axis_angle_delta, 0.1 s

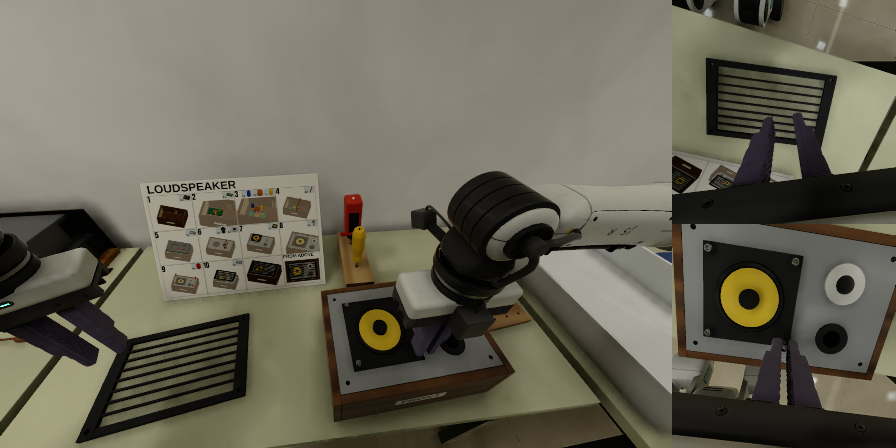R 279 -184 932, 0 -1 -100, -5 -100 1, 8. L 360 299 950, 0 0 -100, -33 95 0, 24. Base. Camera 154 -16 1308, 76 -15 -63, -19 -98 0

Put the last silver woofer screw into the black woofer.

right position: 0.0 0.1 -0.3; rotation: 0.99 -0.08 -0.10 0.2; gripper: 0.0
left position: 0.0 0.0 0.0
base: 0.0 0.0 0.0
